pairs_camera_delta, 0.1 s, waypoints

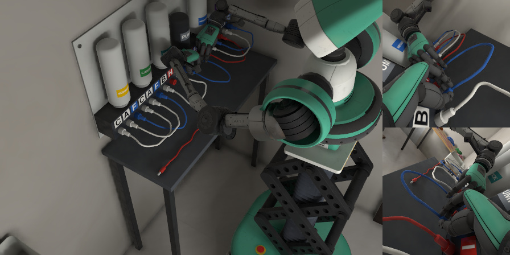R 60 -295 1788, -19 75 63, -44 51 -74, 6, tips 16 35 125, 23 55 126, 6 56 126, -10 43 56, -22 42 51. L 7 -234 1734, 5 49 87, -55 74 -38, 6, tips 16 -36 124, 24 -57 126, 6 -58 125, -10 -43 56, -22 -42 51. Base. Camera 1241, -3 -68 -73

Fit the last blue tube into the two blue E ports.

R: position x=-4 y=-1 z=+4 rotation rx=+0.1 ry=+0.4 rz=+0.4 grip=-6 thumb thumb_x=+2 thumb_y=+22 thumb_z=-8 index index_x=-2 index_y=-10 index_z=-4 middle middle_x=-1 middle_y=-12 middle_z=-6 ring ring_x=+0 ring_y=-1 ring_z=+0 little little_x=+0 little_y=+0 little_z=+0 | L: position x=-7 y=+0 z=+4 rotation rx=+0.0 ry=+0.0 rz=+0.4 grip=-6 thumb thumb_x=+1 thumb_y=-20 thumb_z=-8 index index_x=-3 index_y=+11 index_z=-4 middle middle_x=-1 middle_y=+9 middle_z=-4 ring ring_x=+0 ring_y=+1 ring_z=+0 little little_x=+0 little_y=+0 little_z=+0 | base forward=+0 left=+0 turn_left=+0.0
